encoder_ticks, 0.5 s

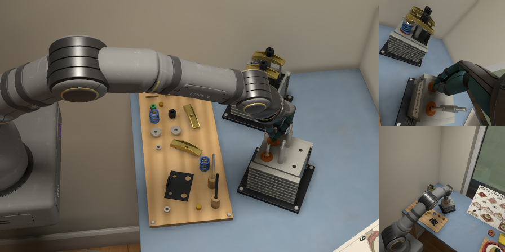R joints 21 49 28 76 -4 31 -34, 626 31 120, -6 -4 -100, 87 49 -7, 0, tips 13 34 104, 20 44 104, 5 40 104. Torso joints 579. Base. Camera 355 -720 1071, 8 64 -77, 99 -12 0
2291,2606,2368,2915,2006,2396,1661,0,13,34,104,20,44,104,5,40,104,579,0,0,2048

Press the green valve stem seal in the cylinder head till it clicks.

2285,2629,2364,2909,2003,2381,1657,0,13,41,102,20,45,104,5,40,104,579,0,0,2048
